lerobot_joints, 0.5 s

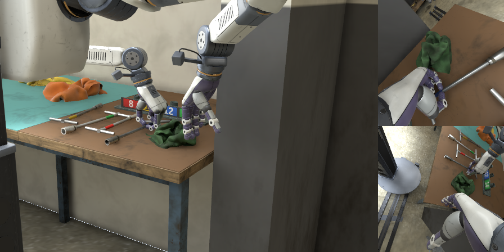R joints -15 102 -16 138 77 -47 -18, 286 -328 102, -13 -37 -92, 35 85 -39, 96, tips 15 -12 123, 21 106 124, 4 106 125, -13 107 122, -28 104 102. L joints 55 17 -78 87 64 -68 -27, 482 -28 6, 6 26 -96, 1 96 27, 0, tips 18 -35 106, 21 -53 108, 7 -45 62, -10 -43 56, -22 -42 51. Torso joints 725. Camera -650 -816 439, 83 47 -29, 50 -87 3
{"right_j1.pos": -14.8, "right_j2.pos": 102.0, "right_j3.pos": -16.2, "right_j4.pos": 138.4, "right_j5.pos": 77.2, "right_j6.pos": -46.8, "right_j7.pos": -17.7, "right_grip.pos": 100, "right_thumb_x.pos": 14.9, "right_thumb_y.pos": -12.1, "right_thumb_z.pos": 123.0, "right_index_x.pos": 21.1, "right_index_y.pos": 105.7, "right_index_z.pos": 124.2, "right_middle_x.pos": 4.0, "right_middle_y.pos": 106.3, "right_middle_z.pos": 125.3, "right_ring_x.pos": -12.5, "right_ring_y.pos": 106.7, "right_ring_z.pos": 121.6, "right_little_x.pos": -28.1, "right_little_y.pos": 104.4, "right_little_z.pos": 102.2, "left_j1.pos": 55.4, "left_j2.pos": 17.3, "left_j3.pos": -78.3, "left_j4.pos": 87.0, "left_j5.pos": 63.9, "left_j6.pos": -67.7, "left_j7.pos": -26.8, "left_grip.pos": 0, "left_thumb_x.pos": 17.8, "left_thumb_y.pos": -34.6, "left_thumb_z.pos": 106.4, "left_index_x.pos": 20.5, "left_index_y.pos": -53.1, "left_index_z.pos": 107.9, "left_middle_x.pos": 6.6, "left_middle_y.pos": -44.8, "left_middle_z.pos": 62.4, "left_ring_x.pos": -10.3, "left_ring_y.pos": -43.0, "left_ring_z.pos": 56.2, "left_little_x.pos": -22.0, "left_little_y.pos": -41.8, "left_little_z.pos": 51.0, "t1.pos": 725.3}

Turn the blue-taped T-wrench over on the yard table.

{"right_j1.pos": -14.8, "right_j2.pos": 102.1, "right_j3.pos": -16.2, "right_j4.pos": 138.4, "right_j5.pos": 77.4, "right_j6.pos": -46.8, "right_j7.pos": -17.8, "right_grip.pos": 100, "right_thumb_x.pos": 14.9, "right_thumb_y.pos": -12.0, "right_thumb_z.pos": 123.1, "right_index_x.pos": 21.1, "right_index_y.pos": 105.6, "right_index_z.pos": 124.3, "right_middle_x.pos": 3.9, "right_middle_y.pos": 106.3, "right_middle_z.pos": 125.3, "right_ring_x.pos": -12.6, "right_ring_y.pos": 106.7, "right_ring_z.pos": 121.6, "right_little_x.pos": -28.1, "right_little_y.pos": 104.3, "right_little_z.pos": 102.2, "left_j1.pos": 49.8, "left_j2.pos": 21.9, "left_j3.pos": -72.9, "left_j4.pos": 85.5, "left_j5.pos": 75.5, "left_j6.pos": -56.8, "left_j7.pos": -39.7, "left_grip.pos": 1, "left_thumb_x.pos": 19.7, "left_thumb_y.pos": -41.9, "left_thumb_z.pos": 103.9, "left_index_x.pos": 21.0, "left_index_y.pos": -42.7, "left_index_z.pos": 100.2, "left_middle_x.pos": 6.6, "left_middle_y.pos": -44.9, "left_middle_z.pos": 62.4, "left_ring_x.pos": -10.5, "left_ring_y.pos": -43.2, "left_ring_z.pos": 56.0, "left_little_x.pos": -21.5, "left_little_y.pos": -41.4, "left_little_z.pos": 51.0, "t1.pos": 724.8}
